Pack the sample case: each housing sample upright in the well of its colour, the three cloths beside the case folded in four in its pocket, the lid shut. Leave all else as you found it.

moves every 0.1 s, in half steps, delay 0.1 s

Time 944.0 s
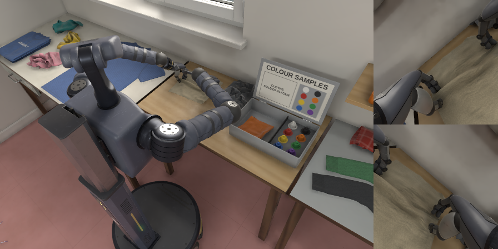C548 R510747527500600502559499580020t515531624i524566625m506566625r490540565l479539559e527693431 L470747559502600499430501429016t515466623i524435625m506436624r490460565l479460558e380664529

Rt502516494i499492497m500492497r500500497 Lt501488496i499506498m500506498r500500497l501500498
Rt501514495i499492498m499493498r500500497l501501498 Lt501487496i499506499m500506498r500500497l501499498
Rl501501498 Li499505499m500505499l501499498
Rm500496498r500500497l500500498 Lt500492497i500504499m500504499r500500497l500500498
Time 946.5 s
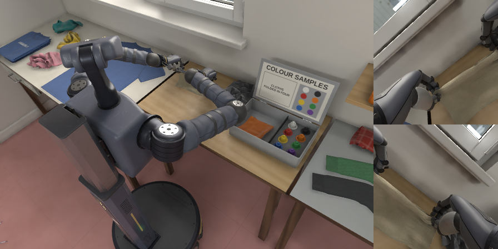C548 R510730527518595526557469576000t516545621i523559625m506558624r490543556l478542551e532690427 L470730559523595521434531432000t517456622i524441625m507444624r490457556l478458551e366665528

R496476496527500481500 L496476496522500477500
R496480496524500481500e503504494 L497478494522500477500
R496482493524500481500e501504496 L494482494522498477500
R496482493525502480500e500510494 L494484494524498479500
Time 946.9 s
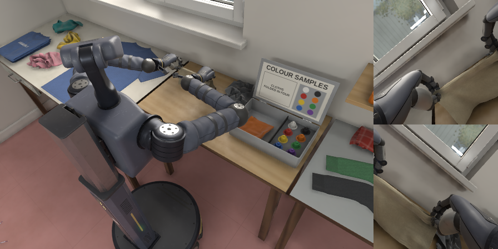C548 R510723526531584544550446567000t516545621i523559625m506558624r490543556l478542551e533692425 L470723558539584538442555439000t517456622i523442625m506444624r490457556l478458551e358673525

R494488492522502483500e499516493 L494488492522500480500
R491496492520500486500m500492497e497512497 L494494492517500483500
R489506489515500490500e496516496 L490506490513500487500
R487514485510500493500e494520494 L484516485508500491500
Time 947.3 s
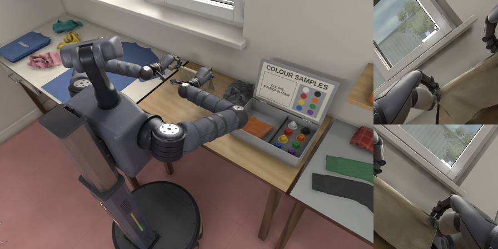C548 R509721525540573556544431558000t516545621i523559625m506558624r490543556l478542551e533694424 L469721557549573548450569447000t517456622i523442625m506444624r490457556l478458551e356678524

R483518480t501513495e496518493 L481518479504500496500
R483514478501500499500e497514494 L483514478
R483510478i499491497m499492496e499510496 L483510478503500500500
R483510478e499508496 L481510479
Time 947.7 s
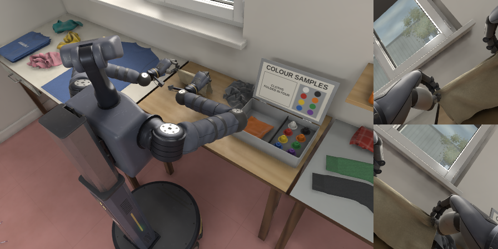C548 R505724521542569559542427555000t516545622i523559625m507557625r490543556l478542551e532697423 L466724553552568551453573450000t517456622i523442625m506444624r490457556l478458551e353681522

R481508479t501513494i498490497e497508497 L481508479
R481508479e497510497 L481506479
R480508478t501514494e497510497 L481508479
R481510479e497510497 L481510479499500501500
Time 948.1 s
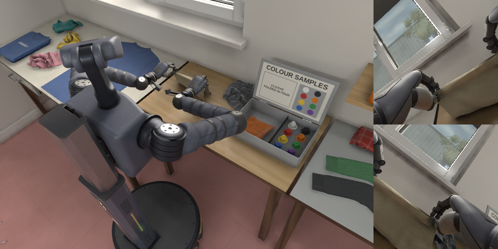C548 R502726517543569559542427555000t516545622i523558625m507557625r490543556l478542551e532699422 L462725549552568552453573451000t517456622i523442625m506444624r490457556l478458551e350682521

R481512479e497510497 L483512478
R483512480499500501500m499491496 L483512480499500501500
R483512480 L483512480
R483514480499500501500 L483514480499500501500
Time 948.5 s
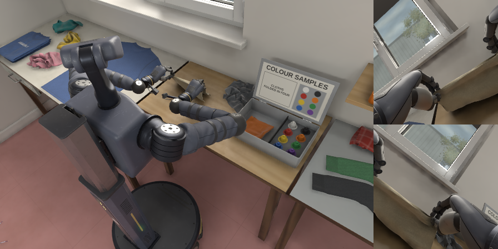C548 R498728512542569559542428555000t516545622i523558625m506557625r490543556l478542551e531701421 L458728544551569551453573450000t517456622i523442625m506444624r490457556l478458551e348682520

R486516480 L486516480e496498499
R487518482499500501500 L487518482499502501500
R486520483 L486518483
R486520483499500501500 L484520485499500501500
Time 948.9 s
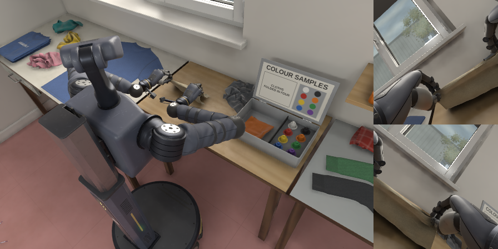C548 R494731508542570558542428555000t516545622i523558625m506557625r490543556l478542551e530704420 L455731540551570551452572450000t517456622i523442625m506444624r490457556l478458551e346682519

R486520483497500500500 L486522483497500503500
R487520485496500501500e494506500 L487522485497500503500
R487520485 L487520485497500503500
R487520485496500504500 L487520485497500503500
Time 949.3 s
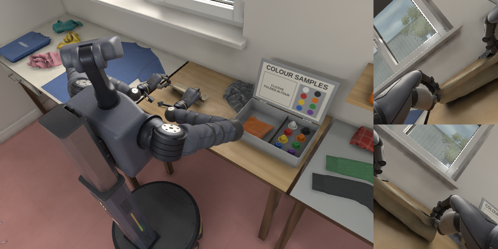C548 R491736505541571557543430557000t516545622i523558625m506557625r490543556l478542551e528707420 L452736537550571549451570449000t517456622i523442625m506444624r490457556l478458551e345684518

R487522485496500504500 L487520485496500504500
R489520486494500503500 L487520485496500504500
R487520485494500503500 L487520485494500506500
R486518483493500504500 L486520483493500507500
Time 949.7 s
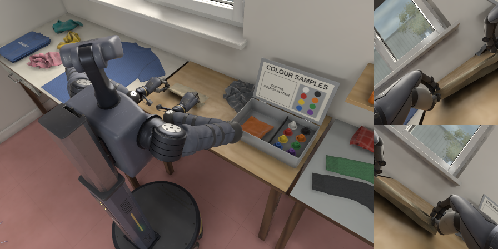C548 R489740502539574555545433559000t516545622i523558625m506557625r490543556l478542551e527709419 L449740533548574547449568447000t517456622i523442625m506444624r490457556l478458551e344685517

R486516483490500507500 L486516483493500507500
R484514482489500509500e499504499 L484514482492500509500
R484510482490500507500e500502500 L484510482490500510500
R486506483490500507500 L487506485490500510500
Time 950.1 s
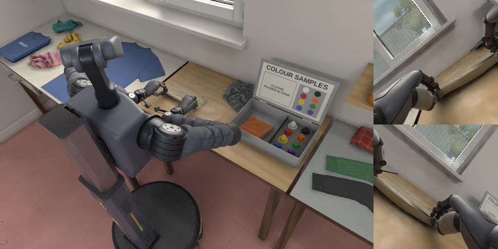C548 R485744498536579550548439563000t516545622i523558625m506557625r490543556l478542551e526711418 L445744530544579543446562443000t517456622i523442625m506444624r490457556l478458551e342684516

R489504486490500507500 L490502487492500506500
R494502492494500506500 L493502490493500504500
R497500494497500503500
L499500499
